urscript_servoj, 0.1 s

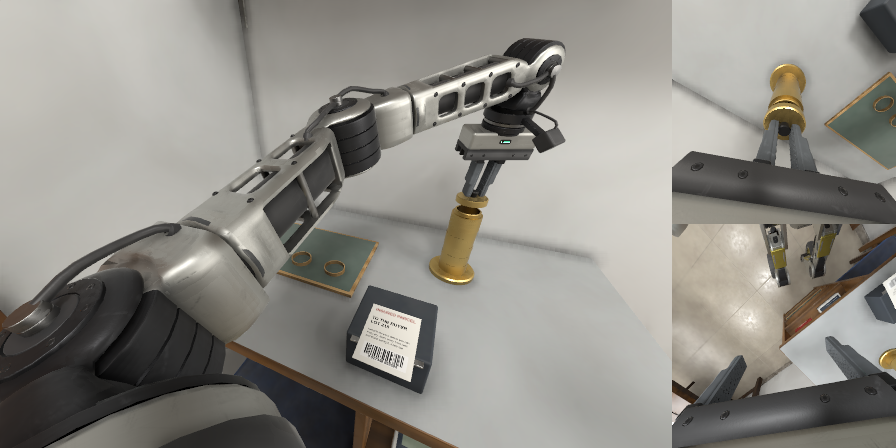R joints 123 41 -73 108 -51 115 -100, 306 -152 302, 0 0 -100, 0 100 0, 110. L joints 108 24 -89 49 -94 104 -106, 599 257 210, 13 16 -98, -78 62 0, 17. Torso joints 388. Base. Head 52 29. Camera 96 71 387, 54 68 -49, 78 -62 0
servoj([2.1478, 0.7071, -1.2800, 1.8782, -0.8863, 2.0110, -1.7413]) # right
rq_move(0) # right
servoj([1.8858, 0.4259, -1.5607, 0.8560, -1.6458, 1.8092, -1.8471]) # left
rq_move(217) # left
set_torso([0.388])
set_base([0.000, 0.000, 0.0000])
set_head([0.8994, 0.5115])

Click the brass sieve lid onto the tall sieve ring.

servoj([1.8774, 0.4338, -1.5614, 0.8723, -1.6471, 1.8013, -1.8379]) # left
rq_move(235) # left
set_base([0.000, 0.000, 0.0002])
set_head([0.8976, 0.5123])
